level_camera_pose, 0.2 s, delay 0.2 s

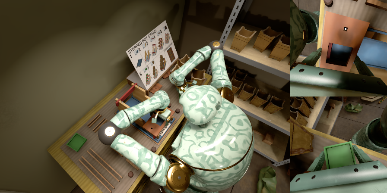R 277 884 621, 51 86 -5, -8 -1 -100, 85. L 59 836 418, 0 100 0, -79 0 61, 99. Base. Camera 1739, -2 82 57, 100 3 0
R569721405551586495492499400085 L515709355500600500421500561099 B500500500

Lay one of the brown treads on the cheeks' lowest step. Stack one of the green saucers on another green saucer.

R569722405551586494492498400075 L515713355500600500421500561089
